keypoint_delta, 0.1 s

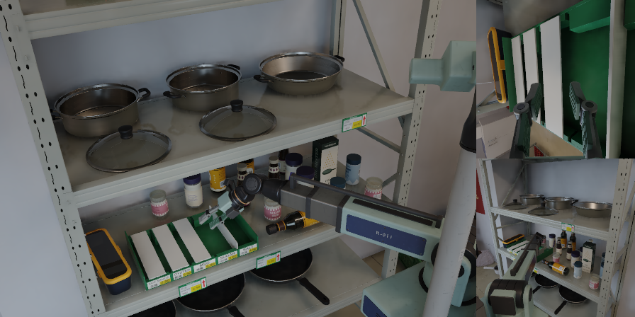R -149 985 1248, -74 67 2, 64 70 31, 39. Base. Camera 1075, -2 51 86, 100 5 0

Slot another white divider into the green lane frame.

R495528498485464494471476488
